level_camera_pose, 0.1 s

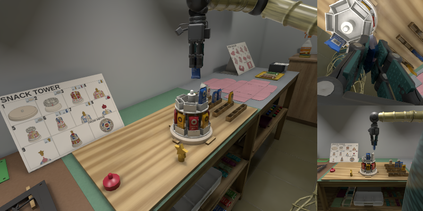R 149 145 717, 1 100 0, 39 -1 92, 15. Base. Camera 1246, -2 42 91, 100 5 0
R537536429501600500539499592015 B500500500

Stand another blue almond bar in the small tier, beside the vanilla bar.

R535539427500600500529500596008
